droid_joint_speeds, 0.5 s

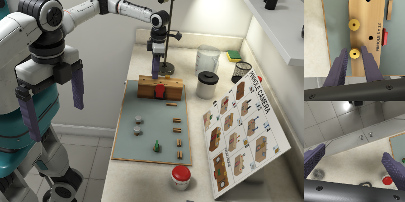R joints 132 48 -87 113 -49 108 -90, 312 -195 332, 0 0 -100, 29 96 0, 128. L joints 108 77 -106 100 94 -91 -139, 422 441 107, 0 0 -100, 31 -95 0, 30. Torso joints 362. Base. Camera 612 -649 789, -14 79 -60, 97 23 8

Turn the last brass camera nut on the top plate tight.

[0.00, 0.00, 0.00, 0.00, 0.00, 0.00, 0.00, 0.00, 0.06, -0.01, -0.07, 0.00, 0.01, 0.01, 2.23, 0.76, -0.001, 0.000, 0.000, 0.000]
